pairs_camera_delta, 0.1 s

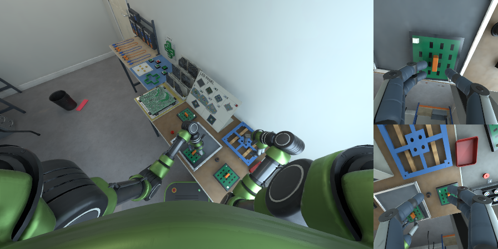R 350 128 694, 0 50 87, 47 76 -44, 46, tips 0 -32 145, 12 31 147, -12 31 147. L 54 178 849, -6 54 84, 70 63 -35, 35, tips 0 27 145, 12 -25 146, -12 -25 147. Base. Head 0 60. Camera 1756, 0 -50 -87

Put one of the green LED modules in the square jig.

R: position x=+0 y=+0 z=+0 thumb thumb_x=+0 thumb_y=+0 thumb_z=+0 index index_x=+0 index_y=+0 index_z=+0 middle middle_x=+0 middle_y=+0 middle_z=+0 | L: position x=-2 y=+12 z=+25 rotation rx=-0.4 ry=+0.2 rz=+0.5 grip=-7 thumb thumb_x=+0 thumb_y=-4 thumb_z=+0 index index_x=+0 index_y=+4 index_z=+0 middle middle_x=+0 middle_y=+5 middle_z=+0 | head pan=-0.1 tilt=+0.0
